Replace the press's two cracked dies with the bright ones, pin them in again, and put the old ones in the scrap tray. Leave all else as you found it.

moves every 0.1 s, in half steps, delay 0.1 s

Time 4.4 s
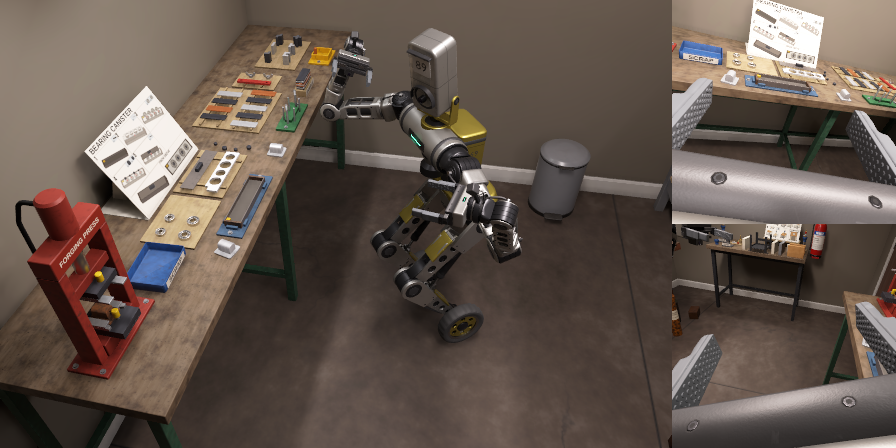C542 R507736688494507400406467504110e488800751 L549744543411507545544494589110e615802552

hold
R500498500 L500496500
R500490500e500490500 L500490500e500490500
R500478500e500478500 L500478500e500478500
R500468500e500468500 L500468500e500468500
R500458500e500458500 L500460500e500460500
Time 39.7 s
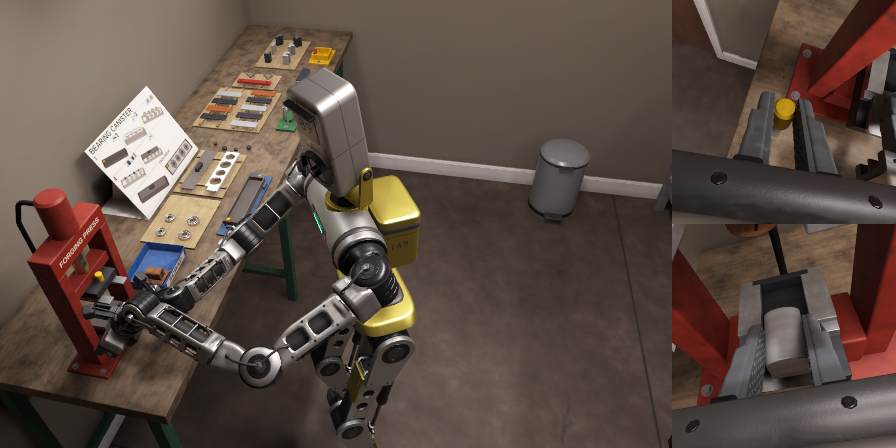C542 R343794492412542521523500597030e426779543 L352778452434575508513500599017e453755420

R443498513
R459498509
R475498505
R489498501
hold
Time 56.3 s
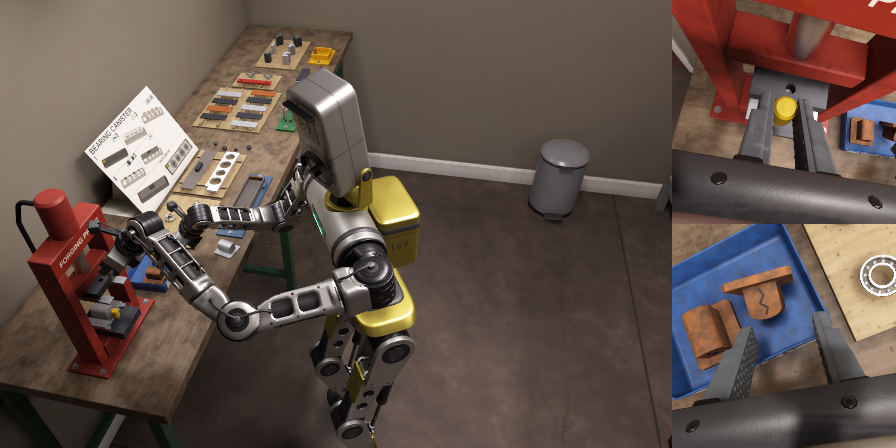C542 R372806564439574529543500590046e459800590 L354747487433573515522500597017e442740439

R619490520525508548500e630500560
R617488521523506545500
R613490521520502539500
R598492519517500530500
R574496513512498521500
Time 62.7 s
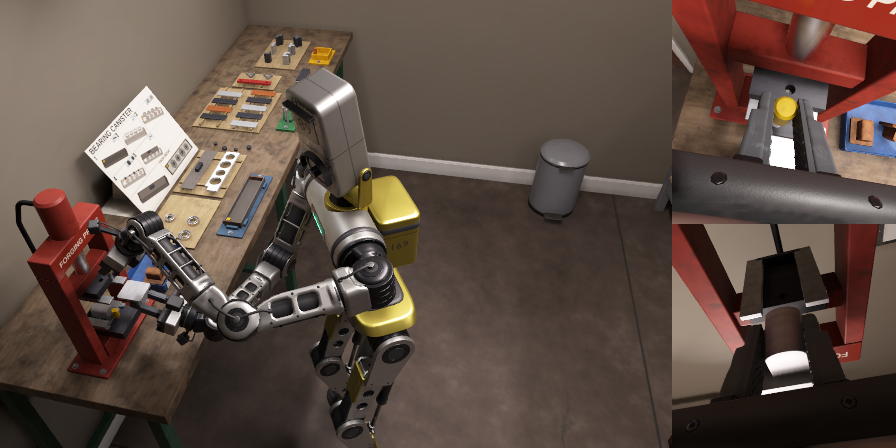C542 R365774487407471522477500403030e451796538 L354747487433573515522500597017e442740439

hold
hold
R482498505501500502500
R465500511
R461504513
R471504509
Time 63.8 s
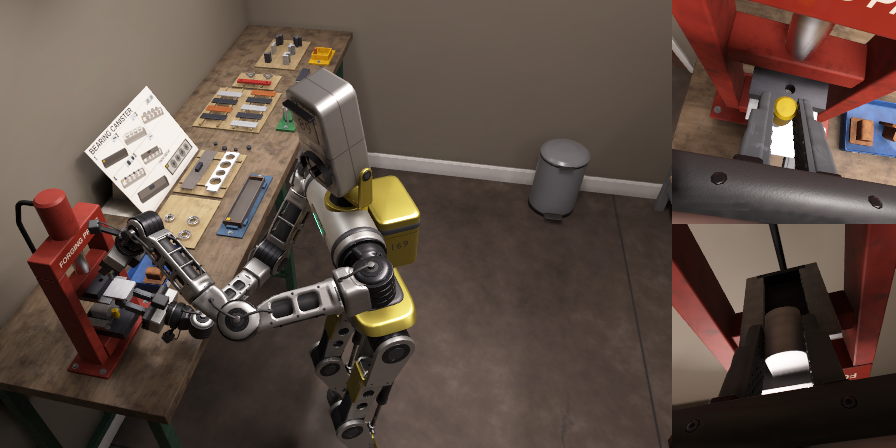C542 R354775490407470522477500403030e445793538 L354747487433573515522500597017e442740439

hold
R485500502
R469500506
R458500512
R457498513
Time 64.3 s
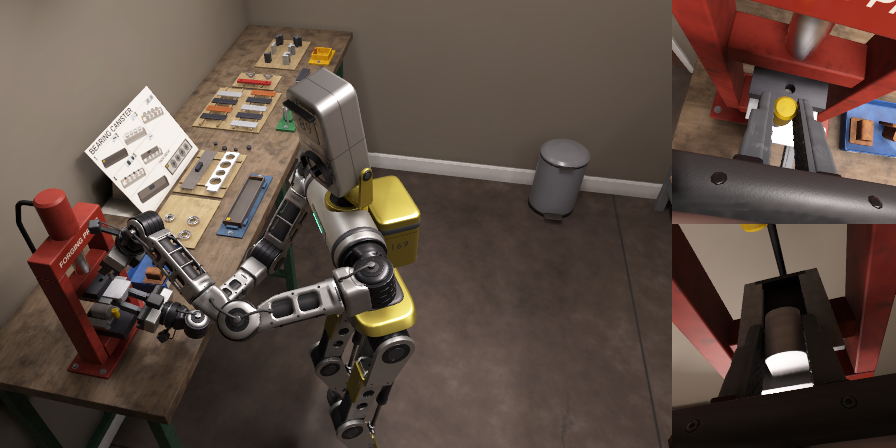C542 R349775491407470522477500403030e442791538 L354747487433573515522500597017e442740439

R451498511
R447498512
R452498513
R462498510
R472498507
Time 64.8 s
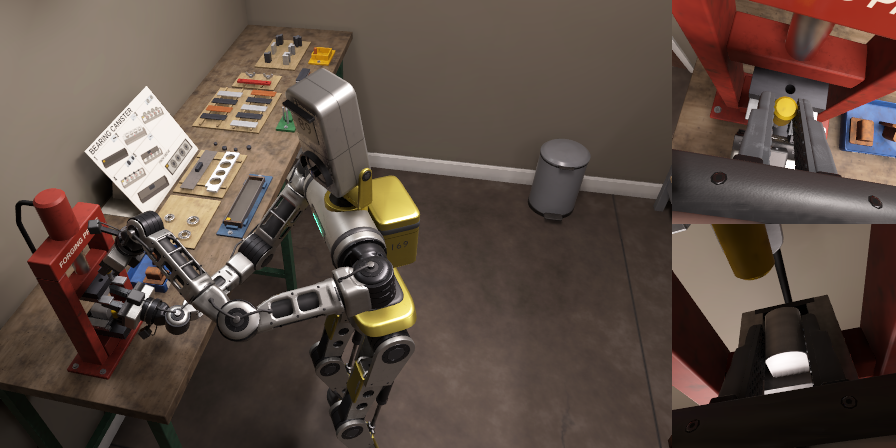C542 R336775494407471522477500403030e435784536 L354747487433573515522500597017e442740439

R480498505
hold
R497498502
hold
hold
R500498500
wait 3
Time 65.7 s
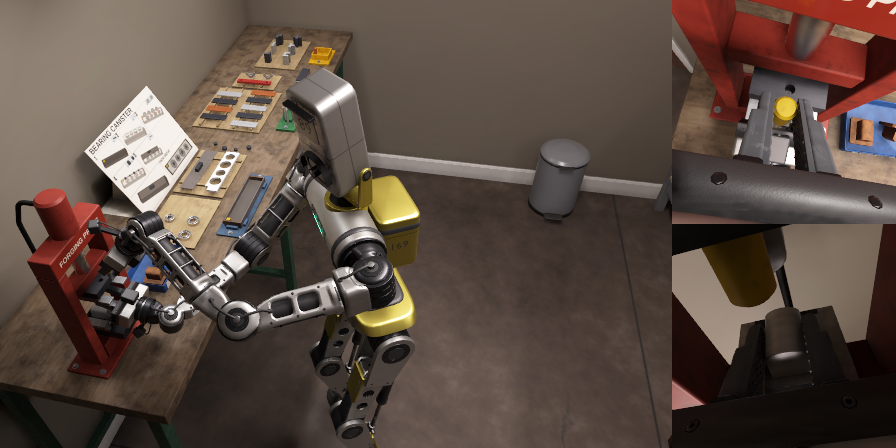C542 R334775494407471522477500403030e433783536 L354747487433573515522500597017e442740439

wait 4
R500500500500500500520
hold
hold
hold
R504502500
R522502494
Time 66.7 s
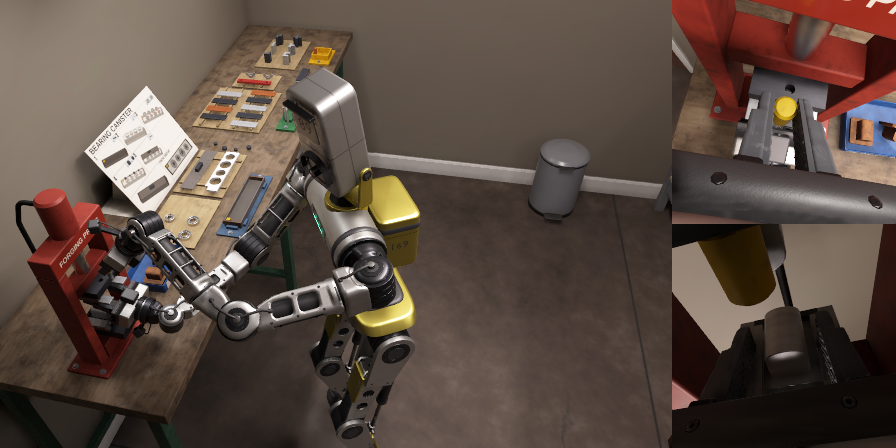C542 R334775494407471522477500403050e433783536 L354747487433573515522500597017e442740439

R538502490
R552502487
R563500485
R584498478
R603492472 L496502505501500502500
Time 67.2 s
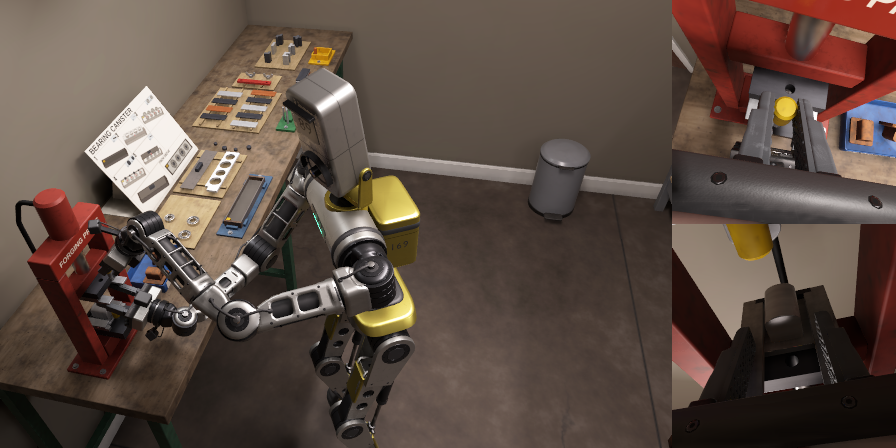C542 R350775490407471522477500403050e442791538 L354747487433573515522500597017e442740439

R608480464500498500500 L479510516502500508500
R598470466499496498500 L462520526503500514500
R574472472e529512495 L454520524
R551480481499500498500e506502499 L458514515
R525490491500500500500 L474506507
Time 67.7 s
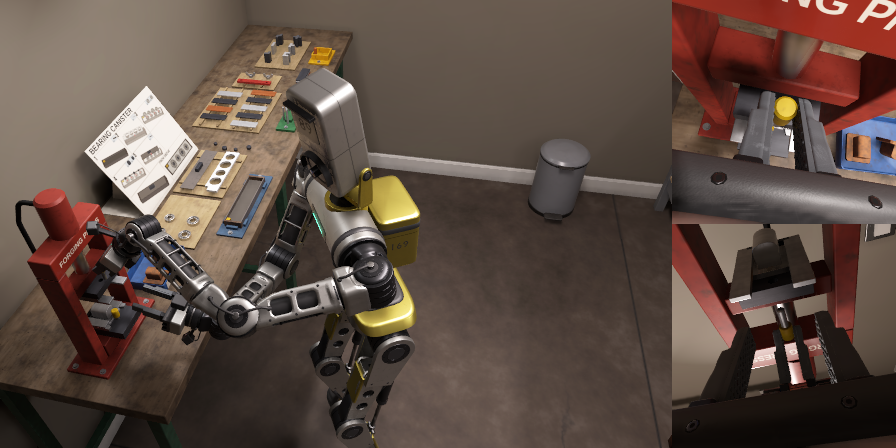C542 R372770483406472520479500402050e452796537 L346751491429568517522500597017e440740446

R507496496
hold
hold
hold
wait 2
L502504499500502500500
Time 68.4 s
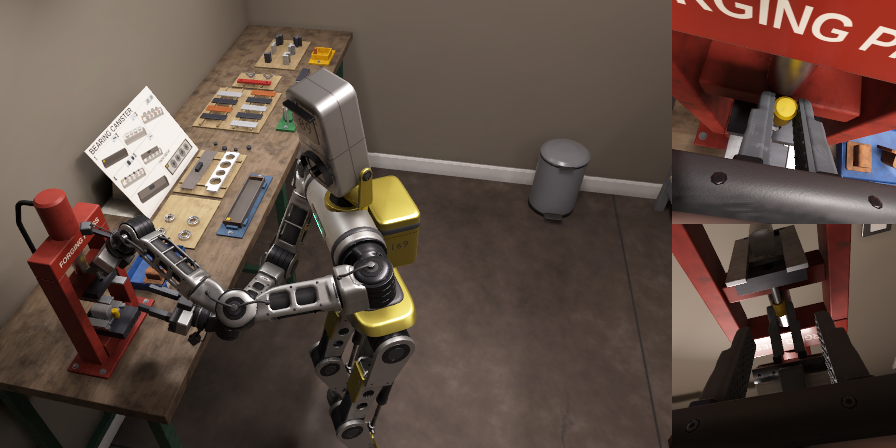C542 R373769482406472520479500402050e452796537 L344752492429568517522500597017e440740447

L502508499
L500510500
L500510500
L500510500
L499510498
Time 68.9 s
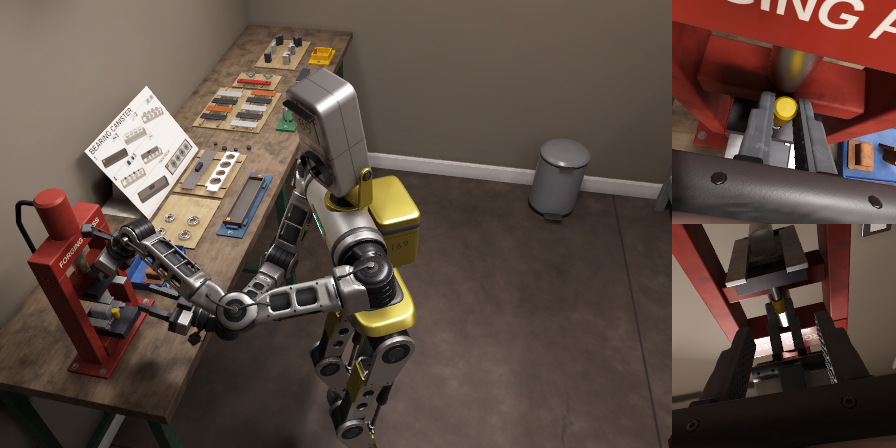C542 R373769482406472520479500402050e452796537 L344754492429568517523500597017e440742446

L500510500
L500512500
L500510500
L500510500
L500510500
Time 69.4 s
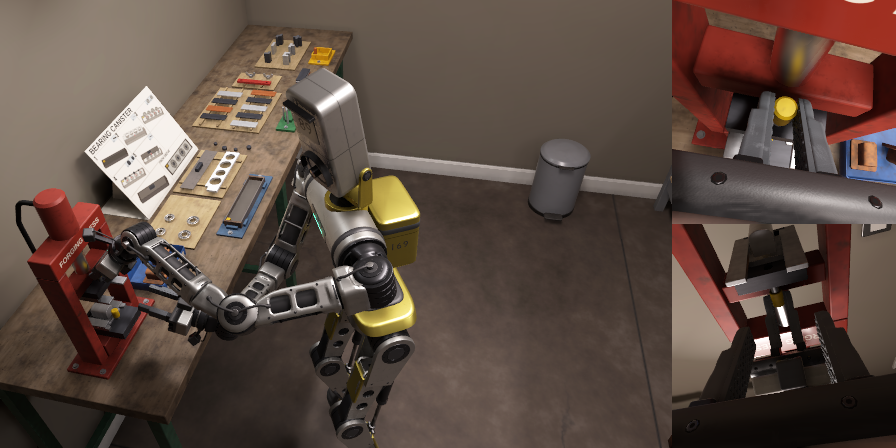C542 R373769482406472520479500402050e452796537 L344757492429568517523500597017e441743446

L500510500
L500510500
L500512500
L500512500
hold
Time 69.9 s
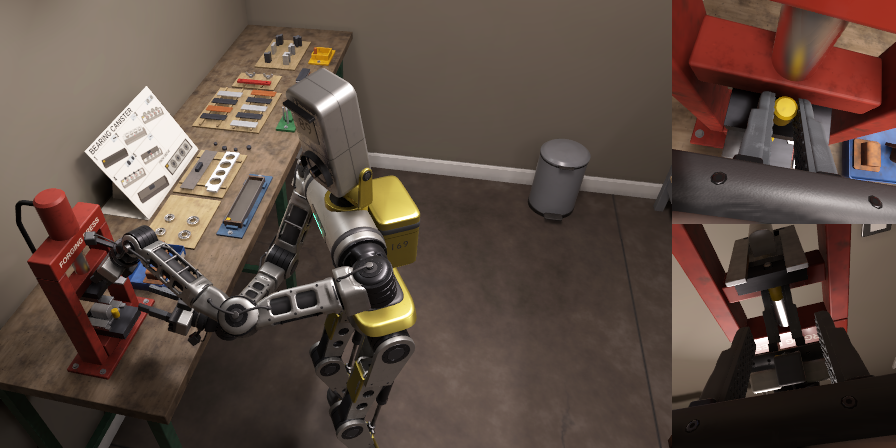C542 R373769482406472520479500402050e452796537 L344760492429568517523500597017e441745445

L500502500
hold
hold
L500502500500500500540
L500502500500500500540
L500500500500500500527
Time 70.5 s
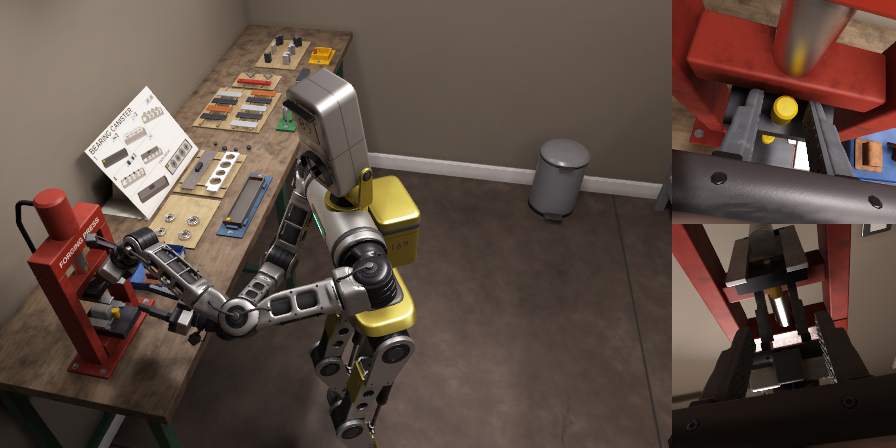C542 R373769482406472520479500402050e452796537 L344761492429568517523500597061e441746445

hold
L504498500
L520494495
L540490489
L564480483
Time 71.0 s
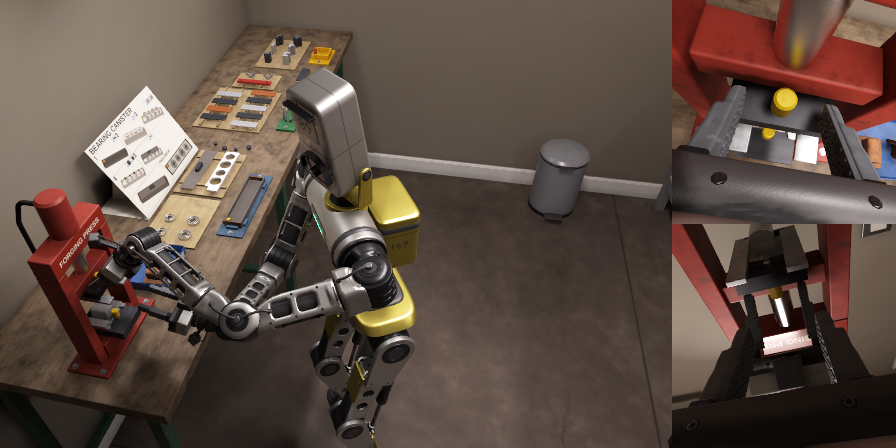C542 R373769482406472520479500402050e452796537 L348759491429568517523500597061e442747441

L581472480499502498500
L586466477498506497500
L581468477499508494500
L564472480499506494500
L543480487500506496500
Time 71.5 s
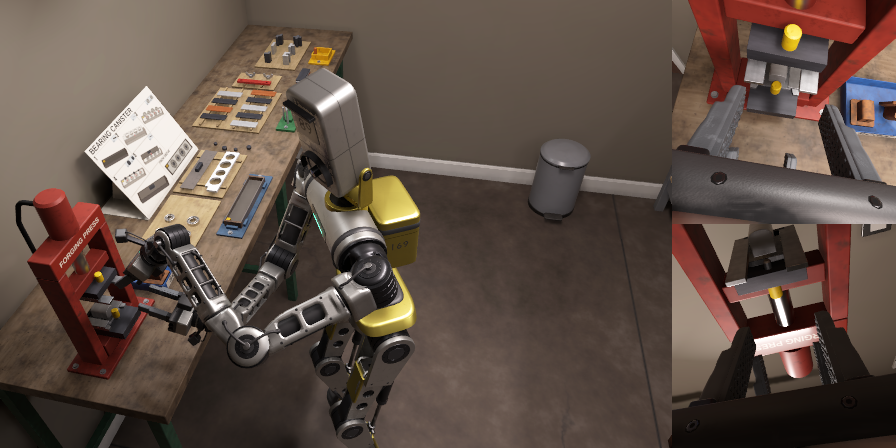C542 R373769482406472520479500402050e452796537 L369751485431570519527500596061e448749427

L522490494
hold
L500500500
hold
hold
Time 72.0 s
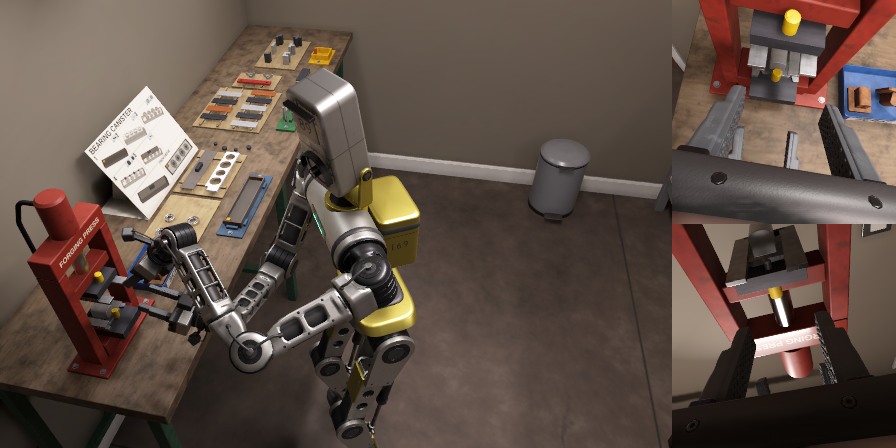C542 R373769482406472520479500402050e452796537 L372750484432571521529500596061e448748425

hold
hold
hold
hold
hold
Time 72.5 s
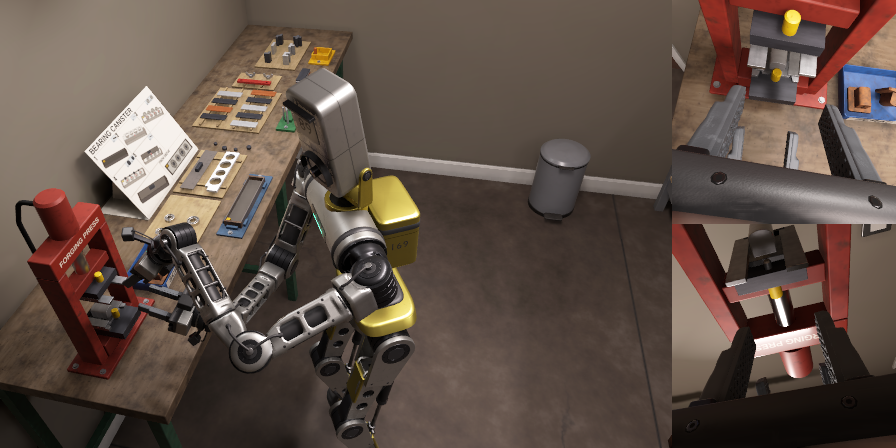C542 R373769482406472520479500402050e452796537 L372750484432571521529500596061e448748425

done
